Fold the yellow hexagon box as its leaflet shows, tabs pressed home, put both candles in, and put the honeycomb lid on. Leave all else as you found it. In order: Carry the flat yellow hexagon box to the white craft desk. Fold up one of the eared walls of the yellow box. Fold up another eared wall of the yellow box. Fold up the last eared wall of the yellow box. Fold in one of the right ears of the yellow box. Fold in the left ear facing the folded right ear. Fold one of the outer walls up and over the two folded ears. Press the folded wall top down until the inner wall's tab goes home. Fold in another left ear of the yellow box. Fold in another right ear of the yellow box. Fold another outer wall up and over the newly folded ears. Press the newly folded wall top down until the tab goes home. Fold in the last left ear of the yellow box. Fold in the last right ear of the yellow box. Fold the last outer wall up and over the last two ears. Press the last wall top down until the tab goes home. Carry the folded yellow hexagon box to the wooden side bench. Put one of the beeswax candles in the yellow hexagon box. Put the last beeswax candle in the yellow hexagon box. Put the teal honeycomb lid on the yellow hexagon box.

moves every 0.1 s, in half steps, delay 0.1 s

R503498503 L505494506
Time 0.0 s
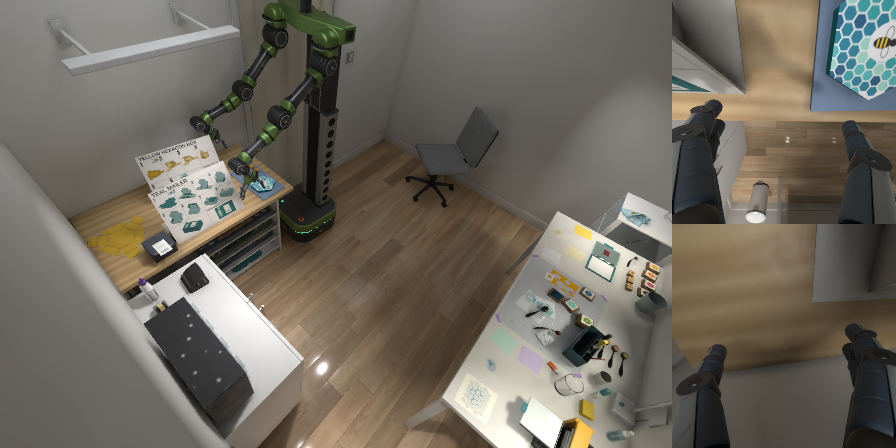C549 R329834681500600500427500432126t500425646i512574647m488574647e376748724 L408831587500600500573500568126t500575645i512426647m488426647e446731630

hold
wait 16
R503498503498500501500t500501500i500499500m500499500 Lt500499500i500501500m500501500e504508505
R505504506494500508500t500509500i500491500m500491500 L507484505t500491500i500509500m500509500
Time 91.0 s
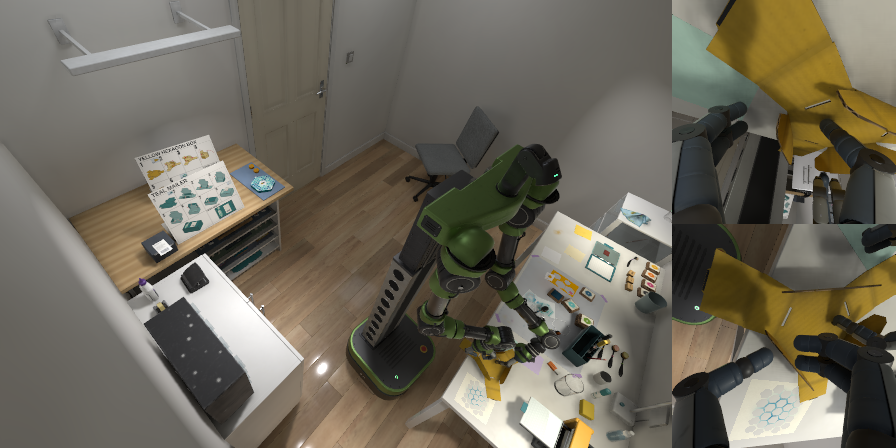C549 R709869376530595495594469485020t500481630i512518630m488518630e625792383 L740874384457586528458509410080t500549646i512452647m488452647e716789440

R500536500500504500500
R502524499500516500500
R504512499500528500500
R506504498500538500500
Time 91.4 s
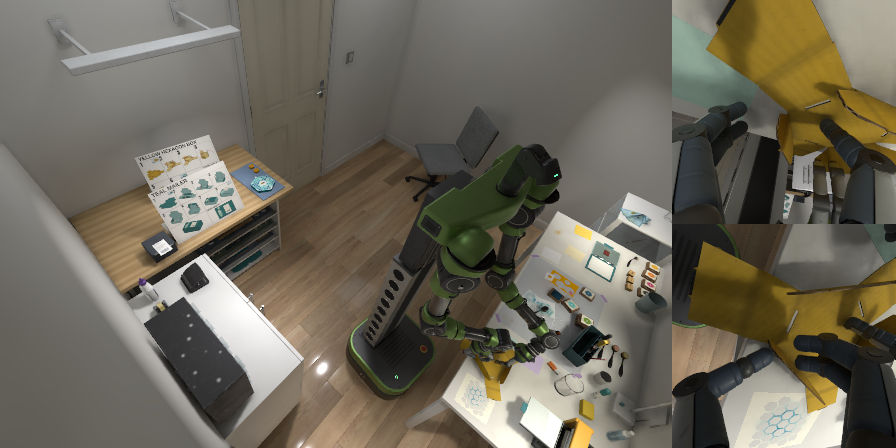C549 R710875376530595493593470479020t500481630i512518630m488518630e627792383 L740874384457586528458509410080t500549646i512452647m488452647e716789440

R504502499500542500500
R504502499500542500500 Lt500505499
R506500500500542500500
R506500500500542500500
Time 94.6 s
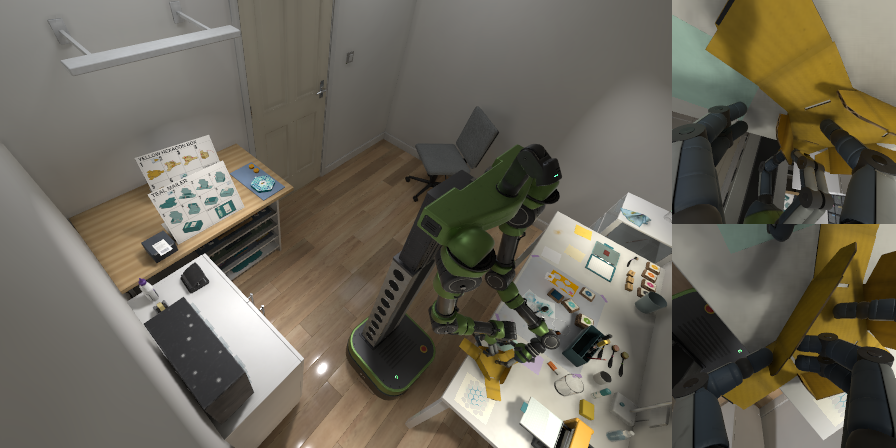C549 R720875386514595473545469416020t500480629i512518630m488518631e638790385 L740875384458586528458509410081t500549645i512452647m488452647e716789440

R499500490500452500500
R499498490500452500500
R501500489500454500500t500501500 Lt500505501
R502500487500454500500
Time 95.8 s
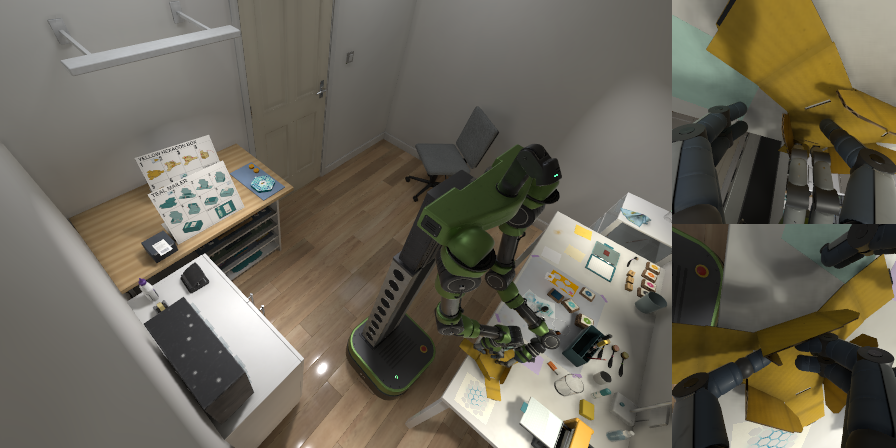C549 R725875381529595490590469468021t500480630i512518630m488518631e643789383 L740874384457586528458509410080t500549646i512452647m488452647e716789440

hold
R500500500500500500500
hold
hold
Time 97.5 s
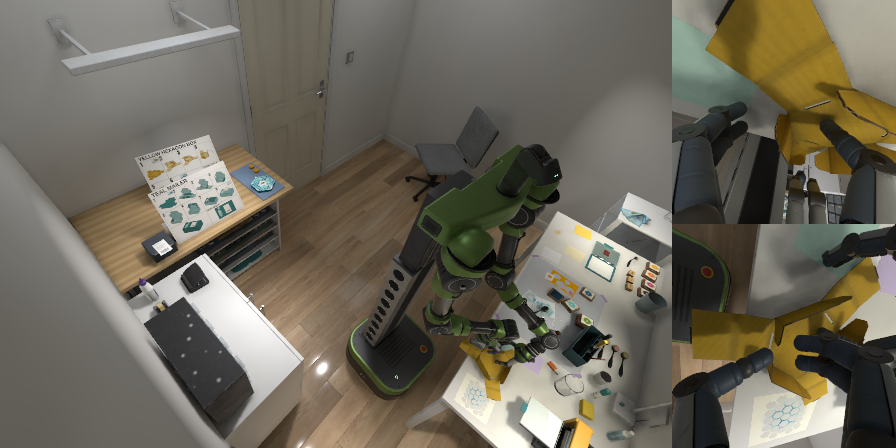C549 R717866384531594486587466464020t500481629i512518630m488518631e630792384 L740875383457586528458509410080t500549645i512452647m488452647e716789440

R455504528492522488500
R455510528494522487500
R457514529493522485500
R451524532491524484500
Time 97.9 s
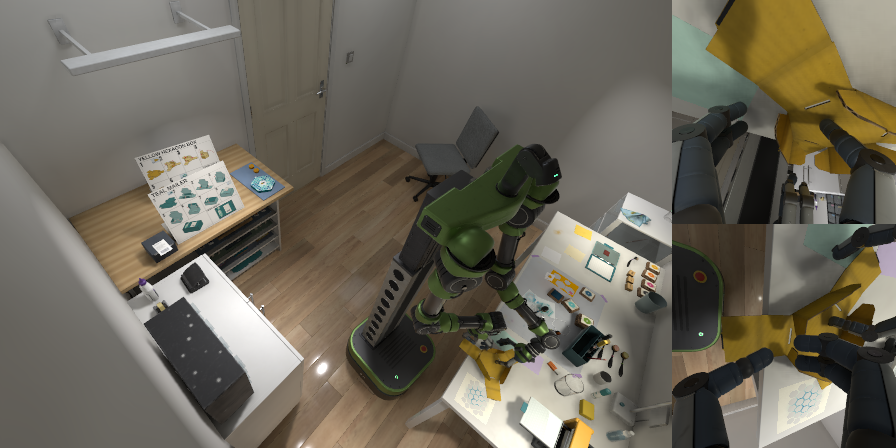C549 R709866389536591477578458454020t500481629i512518630m488518631e619793385 L740875383457586528458509410080t500549646i512452647m488452647e716789439

R442538539490528482500
R443550535486526478500
R463554524481518474500
R484554509479506473500
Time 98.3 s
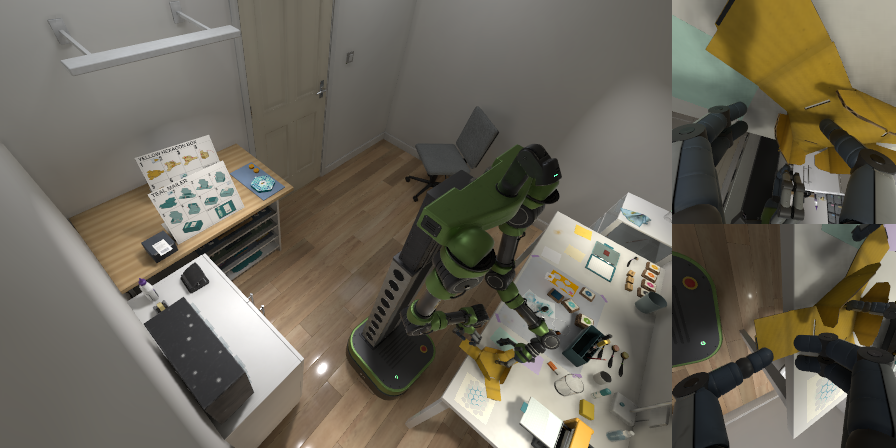C549 R700872395540584465565446446020t500481629i512518630m488518631e609793382 L740875383458586528458509410080t500549646i512452647m488452647e716789439

R500548500479500476500
R508538491484500482500 Lt500505500
R518522484
R518506482
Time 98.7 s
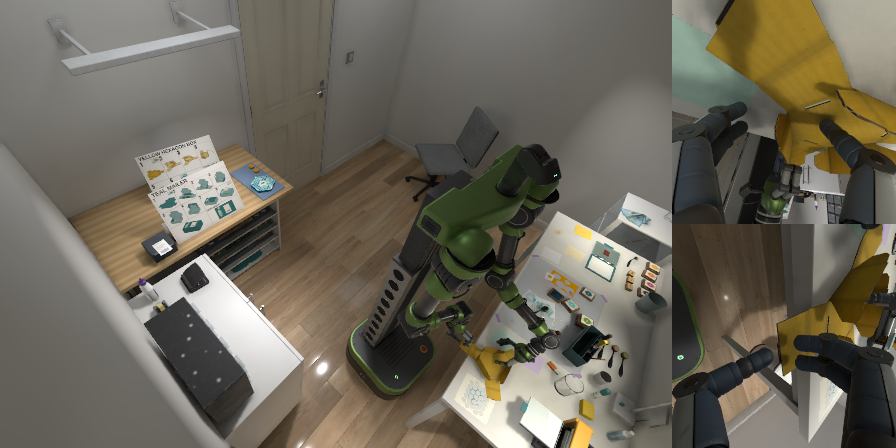C549 R699881395551572453554431452020t500481629i512518630m488518631e608793381 L740875383458586528458509410080t500549646i512452647m488452647e716789439

R518492484504498502500
R509488489507498505500
hold
R502496499501500502500
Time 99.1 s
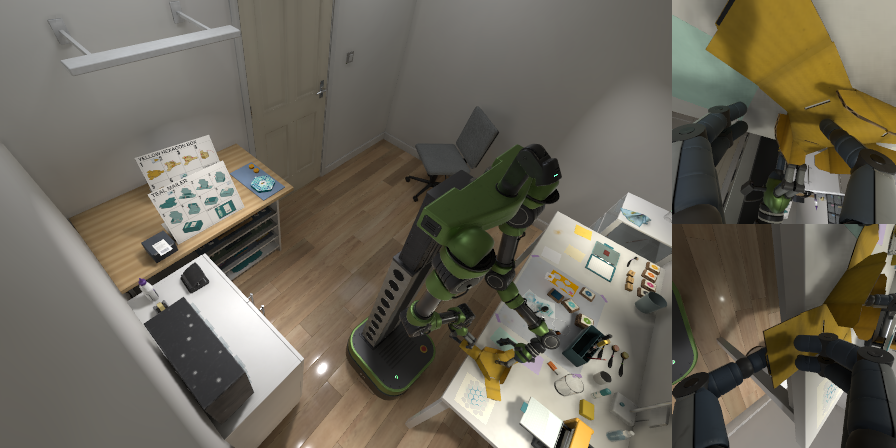C549 R702881392551573454554431452020t500481629i512518630m488518631e609793382 L740875383458586528458509410080t500549646i512452647m488452647e716789439

hold
hold
hold
R494496502496500495500t500505500i500495500m500495500
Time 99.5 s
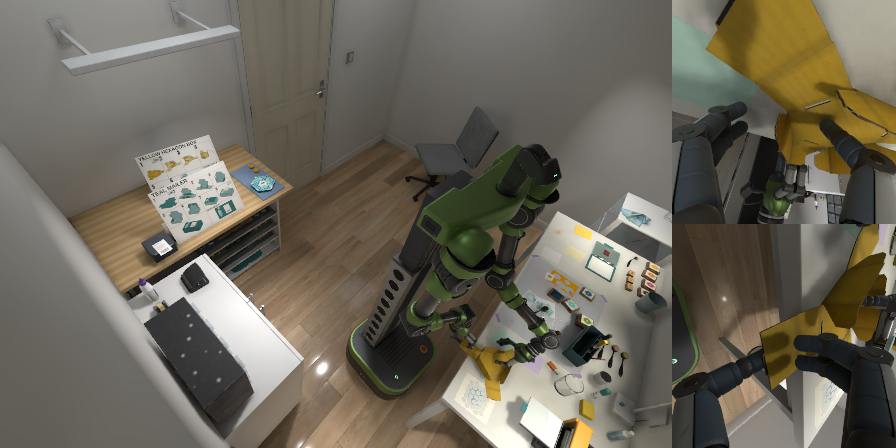C549 R702880392551573455555432451020t500481629i512518630m488518631e609793382 L740875383458586528458509410080t500549646i512452647m488452647e716789439

R491490505492500491500
R493486504491500489500t500505500i500495500m500495500
R498482501492500491500t500505500i500495500m500495500
R502482499t500505500i500495500m500495500
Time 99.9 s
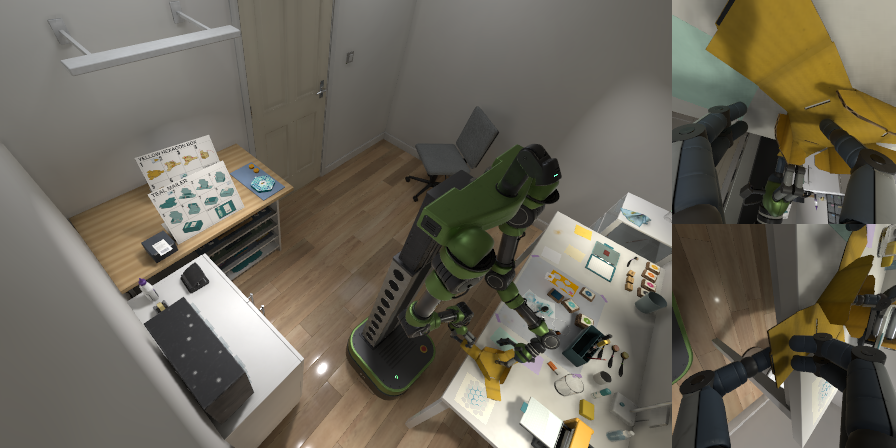C549 R702878393554569452551428454010t500486629i512513631m488513631e608793381 L740875383458586528458509410080t500549646i512452647m488452647e716789439

R502484499t500505500i500495500m500495500
R502490499t500505500i500495500m500495500
R502494499501500502500t500503500i500495500m500495500
Rt500501499i500499499m500499499
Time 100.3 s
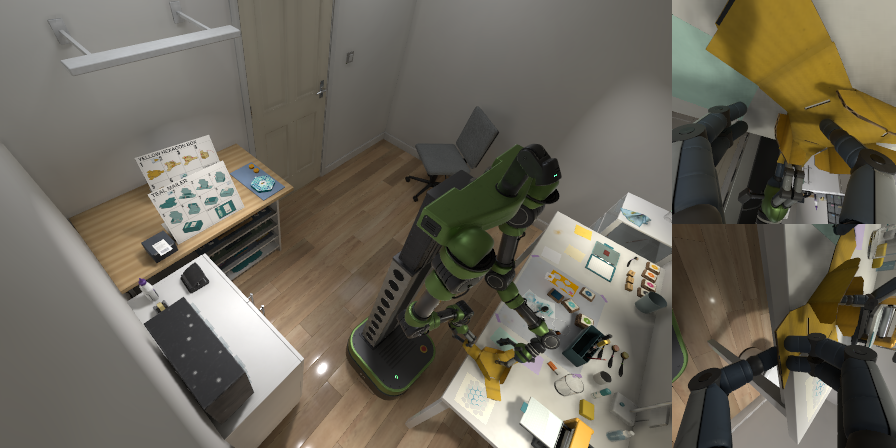C549 R702876392555568451550426455000t500491630i512508631m488508631e607792381 L740875383458586528458509410080t500549646i512452647m488452647e716789439

Rt500503497i500498498m500498498
Rt500505496i500497497m500497497
hold
Rt500505497i500496498m500496498
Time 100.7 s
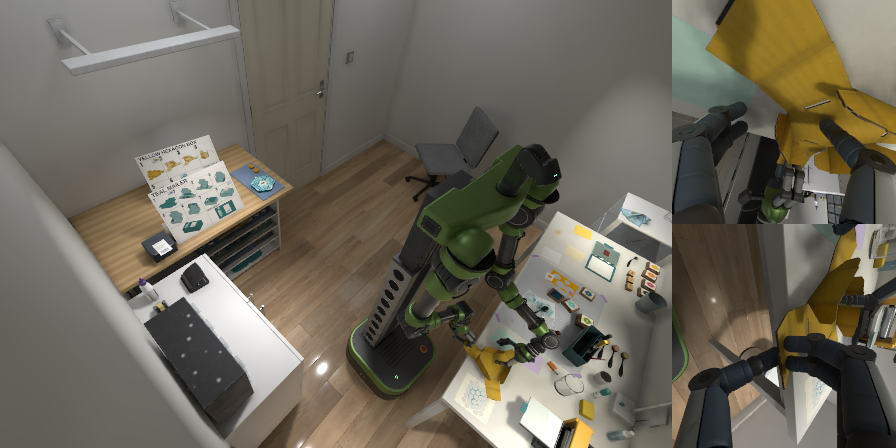C549 R702876392555568451551427455000t500491629i512508631m488508631e607792381 L740875383458586528458509410080t500549646i512452647m488452647e716789439

R497500500501500502500
R499500498509500511500
R500500497520500523500 Lt500505500
R505498496525500529500
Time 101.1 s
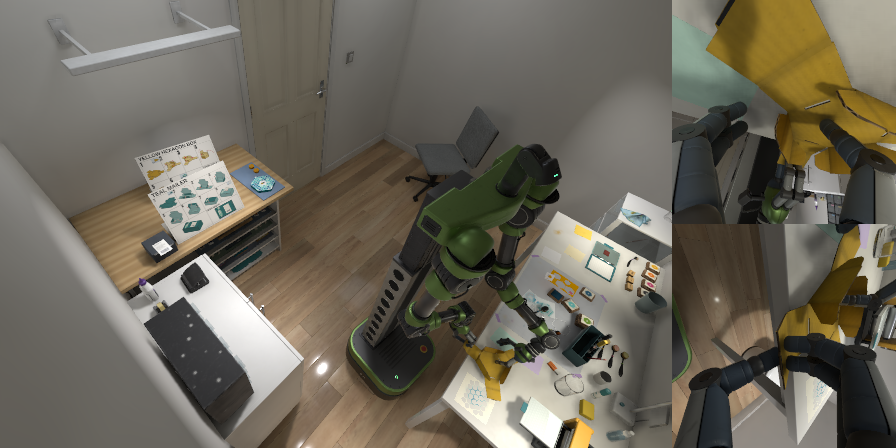C549 R702876392552571453553430453000t500492629i512508631m488508631e607792381 L740875383458586528458509410080t500549646i512452647m488452647e716789439

R508498493526500528500 Lt500505500
R509498492525500526500 Lt500505500
R512498490524500525500 Lt500505499
R514496488522500526500
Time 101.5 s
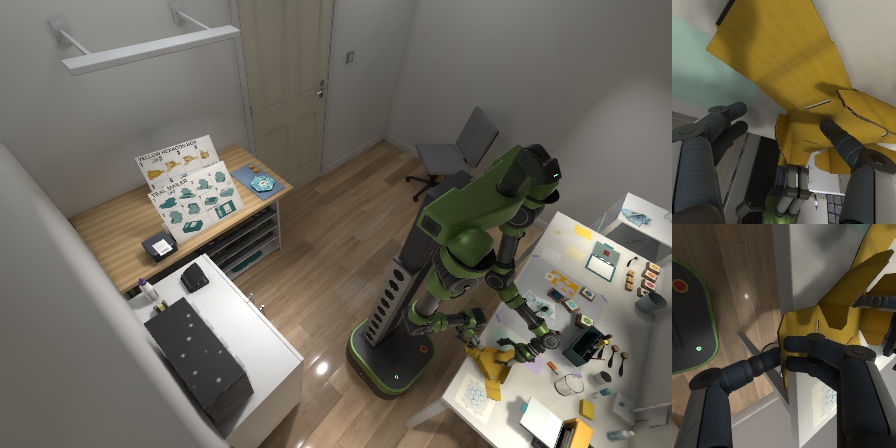C549 R703876391539586466564448443000t500492628i512507630m488507630e612793383 L740875383458586528458509410080t500549646i512452647m488452647e716789439

R517498486522500526500
R517500486522502526500
R518504484521502524500
R517506486520500523500
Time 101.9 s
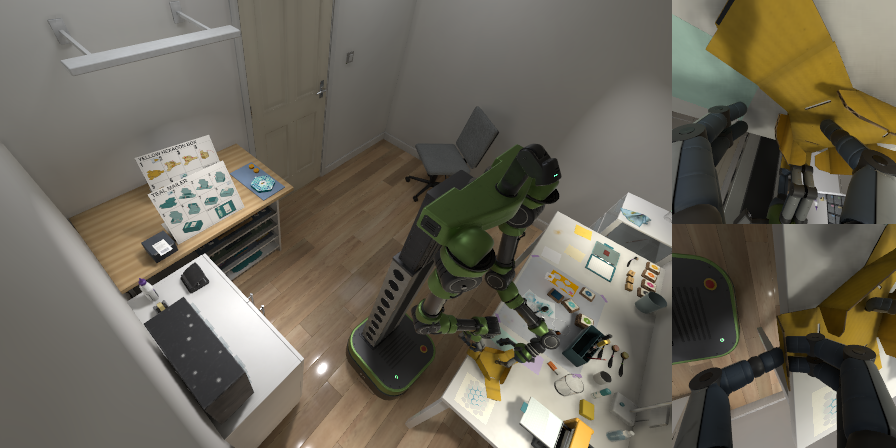C549 R706876389524594478570467437000t500493628i512507630m488507630e621793385 L740875384458586528458509410081t500549645i512452647m488452647e716789439

R514508485517500520500 Lt500504501
R508498491t500502500i500496498m500496498
R505486493503500503500
R506472495496500498500
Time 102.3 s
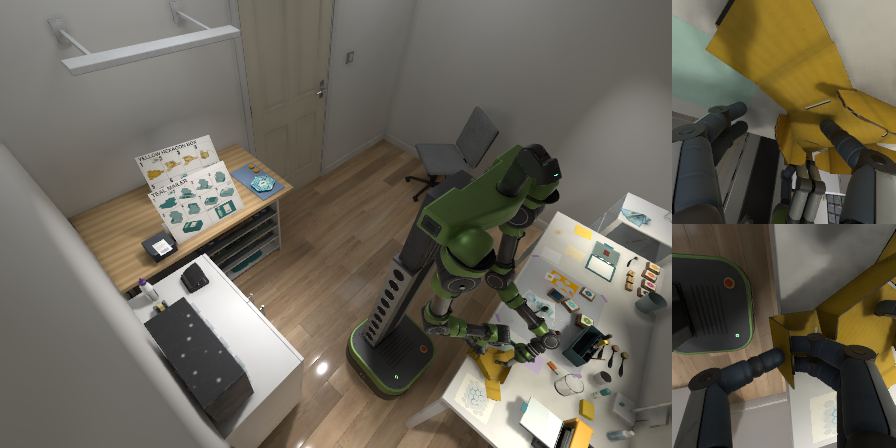C549 R707876387514598487573481435000t500492628i512508631m488508631e630792384 L740875383458586528458509410080t500549645i512452647m488452647e716789439

R509462492495500497500
R514460488495500497500
R520462483
R524470479499502498500
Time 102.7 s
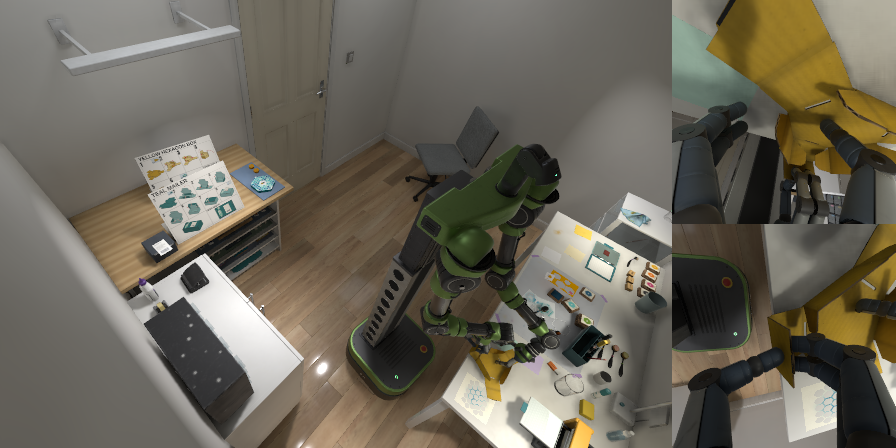C549 R709870386515598486573479435000t500492628i512508631m488508631e629792384 L740875383458586528458509410081t500549645i512452647m488452647e716789439

R527476477500502500500
R521486482501500502500i500495496m500495496
R512496490500500500500
hold
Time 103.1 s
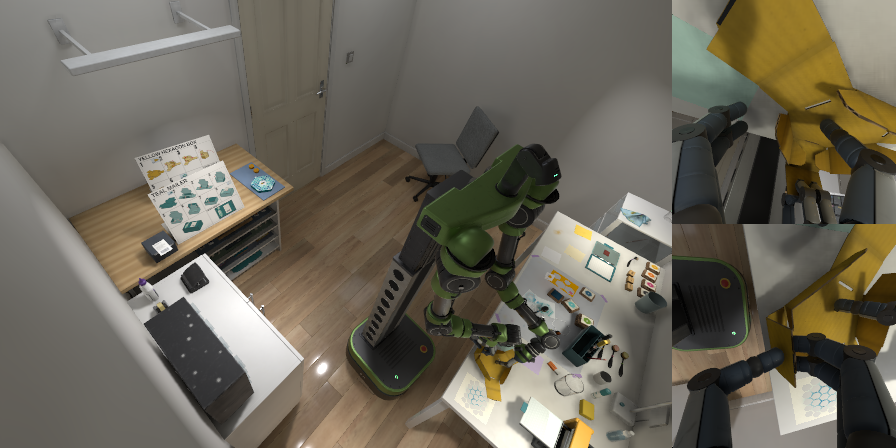C549 R712865383514598487573481435000t500492628i512508631m488508631e632791383 L740875383458586528458509410081t500549646i512452647m488452647e716789439

R503504497
hold
Rt500502501m500495497
R508498493492500491500t500501500i500498499m500498499
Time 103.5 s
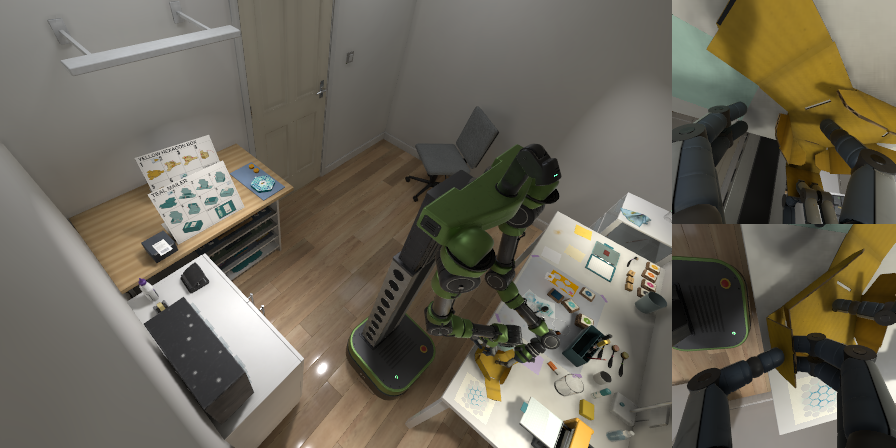C549 R713865383515598487573481435000t500492627i512508631m488508631e633791383 L740875383458586528458509410081t500549646i512452647m488452647e716789439

R511490491485500486500t500499500i500501500m500501500 Lt500503500
R502478499480500480500t500498500i500502500m500502500
R488468510479500479500t500496500i500503499m500503499
R465464530479500476500t500496500i500504500m500504500
